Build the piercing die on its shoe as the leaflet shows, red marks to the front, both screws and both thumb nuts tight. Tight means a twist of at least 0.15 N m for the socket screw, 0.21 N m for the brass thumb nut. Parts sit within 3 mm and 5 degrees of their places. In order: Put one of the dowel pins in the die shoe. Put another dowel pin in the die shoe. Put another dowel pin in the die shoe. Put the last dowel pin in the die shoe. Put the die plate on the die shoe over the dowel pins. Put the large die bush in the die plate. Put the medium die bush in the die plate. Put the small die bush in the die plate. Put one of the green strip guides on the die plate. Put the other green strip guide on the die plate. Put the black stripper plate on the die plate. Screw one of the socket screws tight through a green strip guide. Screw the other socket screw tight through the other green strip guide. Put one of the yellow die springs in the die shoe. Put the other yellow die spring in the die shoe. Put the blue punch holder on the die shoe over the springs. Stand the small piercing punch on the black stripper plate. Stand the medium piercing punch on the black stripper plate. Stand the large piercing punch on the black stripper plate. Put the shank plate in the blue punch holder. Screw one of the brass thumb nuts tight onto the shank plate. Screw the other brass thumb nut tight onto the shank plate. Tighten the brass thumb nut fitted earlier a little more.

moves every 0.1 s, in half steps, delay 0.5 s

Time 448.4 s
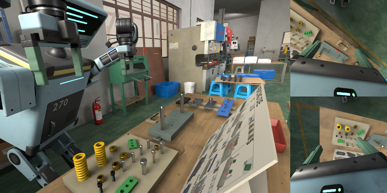C516 R449512338500600500520500598110e377468310 L476522438500600500522500598110e470488512

hold
R498492500 L500492500e506510499
R498476500500500498500e491470509 L498476500500500498500e512512490
R498458502e486448514 L496458499e513504484
R496448501e487440516 L498448502e507494483
R498450500e492444515 L500450502500500500500e502490484
R502458500e496450512 L500460500e500492484
R504474501e501454508 L502476498e495490491
R506496499500500502500e504470503 L504498499502500502500e496494499
R504506499
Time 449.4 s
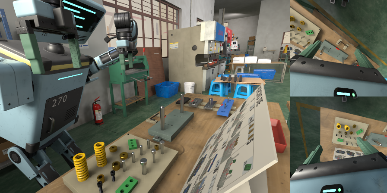C516 R449504338501600500520499598110e375462312 L475514438501600500521500598110e472489510

L502506500
hold
hold
hold
B501501499
